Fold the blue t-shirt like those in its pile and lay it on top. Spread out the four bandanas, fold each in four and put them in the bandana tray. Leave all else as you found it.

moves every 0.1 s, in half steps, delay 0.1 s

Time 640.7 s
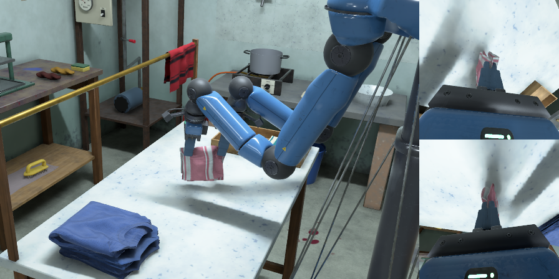C523 R517660599479598502508504400003e599640614 L491661597488598517493482598003e556640546

B503489434
B503488430
B503488431
B502489436
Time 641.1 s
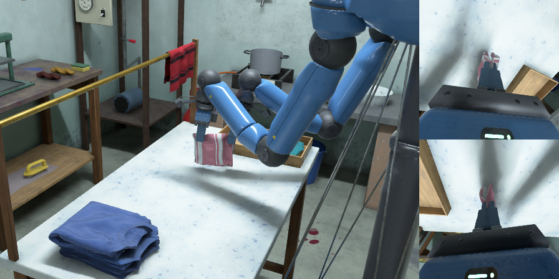C523 R528661626480598506488503401003e610640624 L501661629491598519513483598003e555640566

B502491443
B502492453
B502494466
B501497481
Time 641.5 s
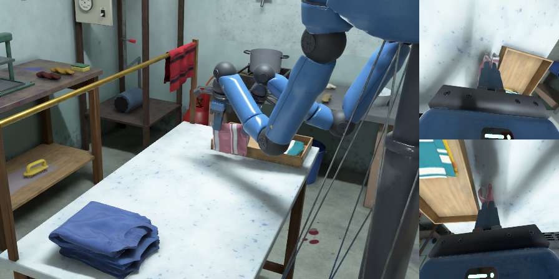C523 R541660647481598509471503404003e622640630 L516661655495598520530483594003e557640583

hold
hold
hold
hold
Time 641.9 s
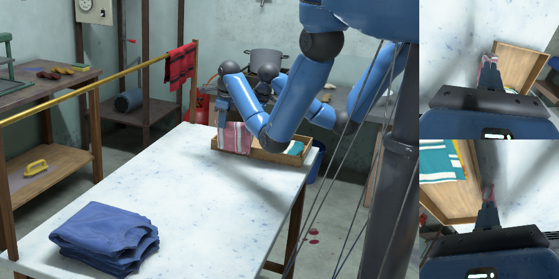C523 R544660650481598510467503405003e625640631 L519661659495598520533483593003e558640586

R502500501
hold
hold
hold
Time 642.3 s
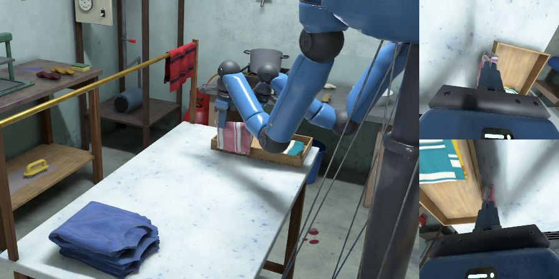C523 R544661650481598510468503405003e625640631 L519661659495598520533483593003e558640586

hold
hold
hold
hold
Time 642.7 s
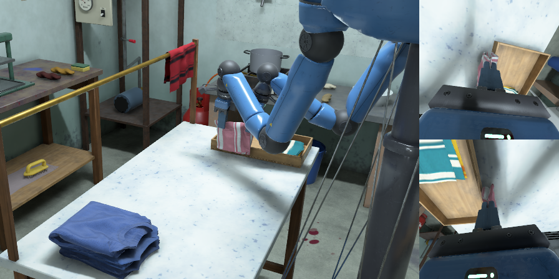C523 R544661650481598510468503405003e625640631 L519661659495598520533482593003e558640586

hold
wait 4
R502500504 L502500504
R505500509500502500500 L504500511499502502500
R508500515500504500500 L507500519497504500500
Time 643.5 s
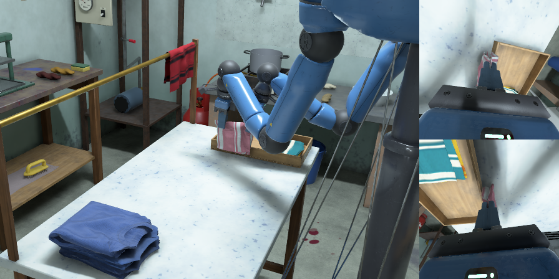C523 R544661650481598510468503405003e625640631 L519661659495598520533483593003e558640586

R511500522500504500500 L508500525496504499500
R512502526498504499500 L510502529494504501500
R513504529498504499500 L512502533493504499500
R514504530498504499500 L512504533491502498500
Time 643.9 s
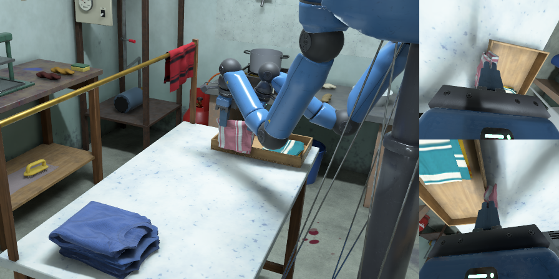C523 R546661655482598510465503406003e626641632 L521661664496598517536486592003e557638591

R514504530498504499500 L514504533491502498500
R514506530497502497500 L514506533490502500500
R514508530496502499500 L512508533487502500500
R513510531494502498500 L512510533487500497500
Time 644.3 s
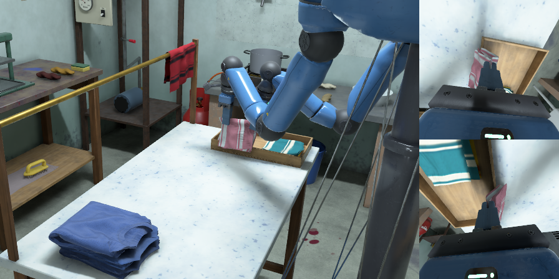C523 R549662662483598508463502407003e627641635 L524662672498600509538492592003e556634599

R513512531495500496500 L513510531490500497500
R513512529495500496500 L511512530491500498500
R513514529494500495500 L513514529494500498500
R513516529494500495500 L513516529497500497500
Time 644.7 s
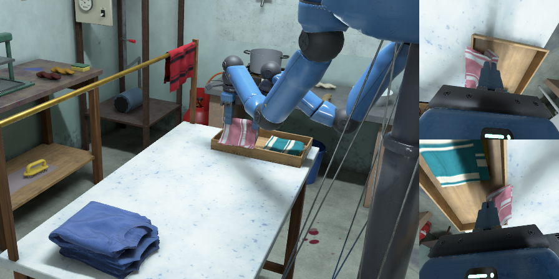C523 R552665669485599504462498407003e627641638 L527665679500600500538500593003e555628608

R511518527494500495500 L513518529497500497500
R511520527494500495500 L511518527
R512520526494500495500 L510520526498500499500
R512522523494500495500 L511524525497500500500
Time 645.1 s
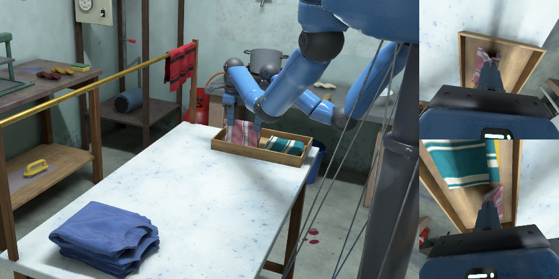C523 R555670676490599499463495407003e627640642 L530670686502600497538502593003e555623614

R511526522493500496500 L509524523
R509528520494500498500 L509526520497500500500
R508526522496500499500 L509526520
R509526520497500500500 L509528520499502502500
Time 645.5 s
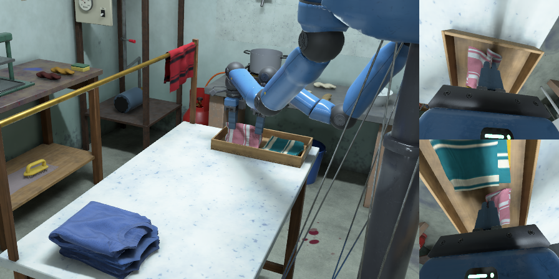C523 R557675680492600494462492408003e627639644 L531675691502600495538504593003e555619618

R509526520497500500500 L507528519
R507526516 L506524518500500503500
R507522514499500502500 L506520515499500504500
R505516509 L504514511
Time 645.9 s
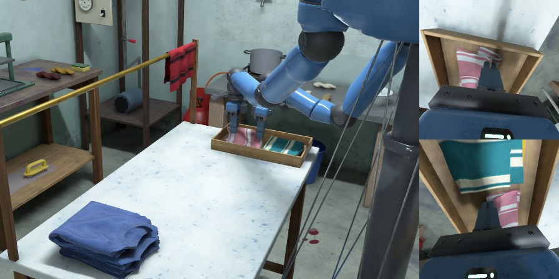C523 R558681685492599492463489408003e628639646 L533681695501600494538506592003e556614623

R503510505 L503510505
R502504504 L502506504
R502502501
hold
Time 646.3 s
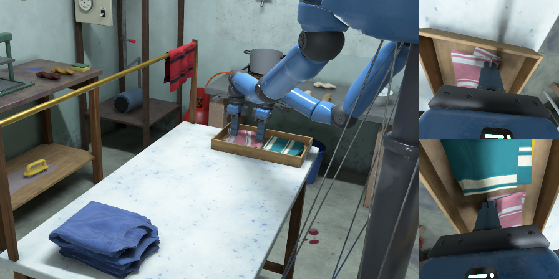C523 R559684686492599491463489408003e628639646 L534684697500600493538507592003e556611625

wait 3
R501498498
hold
hold
R500494497 L498494496
R498488493 L498488493
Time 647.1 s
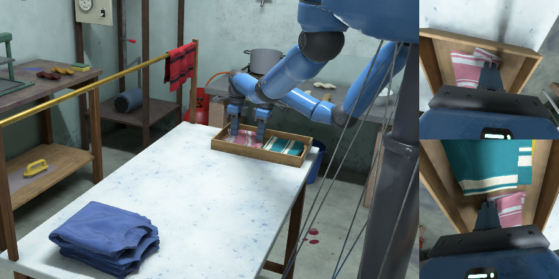C523 R559684686492599491463489408003e628639646 L534684697500600493538506592003e556611625

R496482489503500500500 L496482489501500498500
R494478485 L493476486503500497500
R494474482501500498500 L493474481503500497500
R494470479503502497500 L491470480503500497500
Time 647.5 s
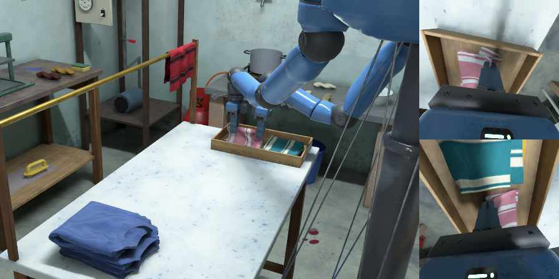C523 R558679684492599493463490408003e628639645 L533679694501600495538504592003e556615622

R492470478504502498500 L491470477
R489472475504500501500 L491472477501500498500
R490472474506500502500 L491472477503500500500
R490472474507500504500 L489472475
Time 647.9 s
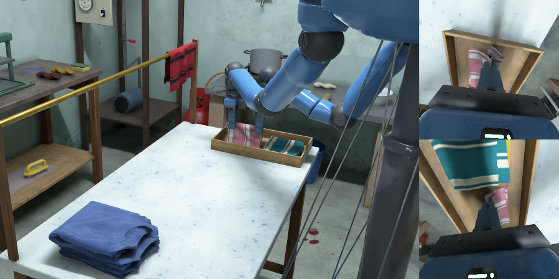C523 R556673679492600496462494408003e627639643 L531673689503600497538502592003e555621616

R490474474507500504500 L489474473502500501500
R490478471507500504500 L489478473503500503500
R490480471506500505500 L487480471504500501500
R487482471506500505500 L487482471504500501500
